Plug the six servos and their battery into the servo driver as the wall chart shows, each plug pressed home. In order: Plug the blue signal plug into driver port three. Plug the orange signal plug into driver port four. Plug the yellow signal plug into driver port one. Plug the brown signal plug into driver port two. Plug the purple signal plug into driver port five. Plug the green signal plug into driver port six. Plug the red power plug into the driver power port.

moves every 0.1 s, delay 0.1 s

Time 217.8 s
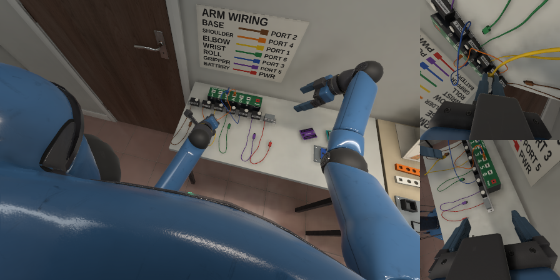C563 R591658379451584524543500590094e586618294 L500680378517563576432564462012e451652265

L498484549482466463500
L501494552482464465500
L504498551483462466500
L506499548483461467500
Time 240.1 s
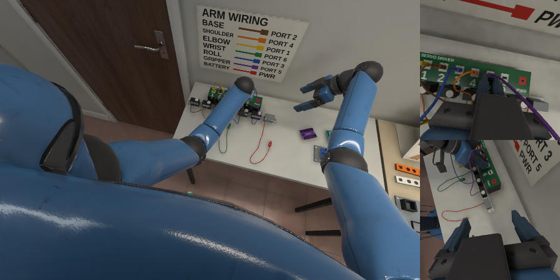C564 R591659379451584524543500590094e585618294 L538687406513586549597500475012e484638312

hold
hold
hold
hold
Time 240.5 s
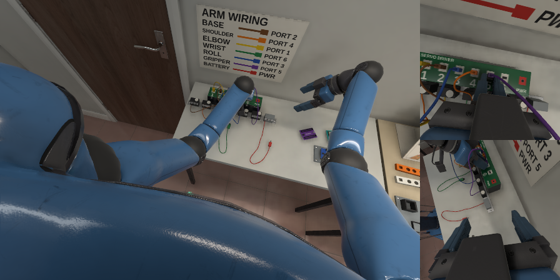C564 R591658379451584524543500590094e586618294 L538687406513587549597500475024e484638313

hold
hold
L498495496
L497489490
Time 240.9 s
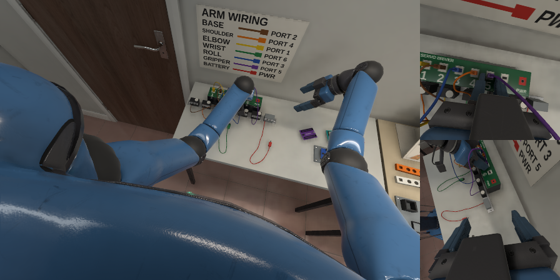C564 R591659379451584524543500590094e585618294 L538687406513587548597500475023e484638312

L494478477
L491469464501502501500
L488471453503510505500
L486479446506519511500
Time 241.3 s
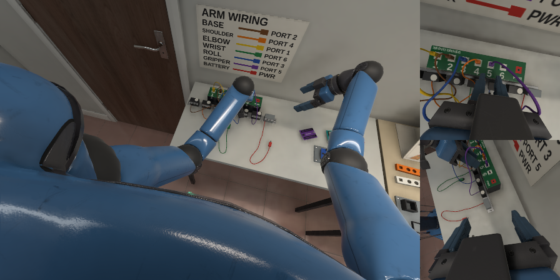C564 R591659379451584523543500590094e585618294 L534676391514586549595503468023e478645301

L485490447511531518500
L486497450515541524500
L487500454516544528500
L488501459517543530500
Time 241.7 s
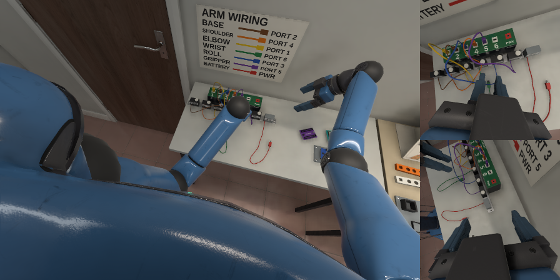C564 R591658379451584524543500590094e586618294 L528673369516580558557541429023e465652282

L489502471518542531500
L491504483518542532500
L492508493518540533500
L492514499519539534500
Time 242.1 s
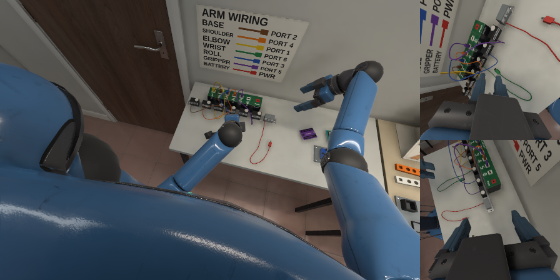C564 R591658379451584524543500590094e586618294 L524675360519571568480571432023e453653270

L492521502519537536500
L492525503520535537500
L493527502521534538500
L493527501521533538500
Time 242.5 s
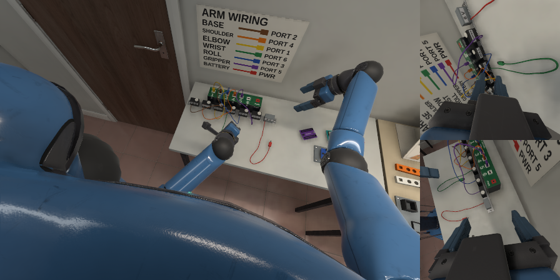C564 R591659379451584524543500590094e586618294 L521684361522562576423558474023e447652265

L495522500520531538500
L496516500519527535500
L498510500513518525500
L499504500507509513500
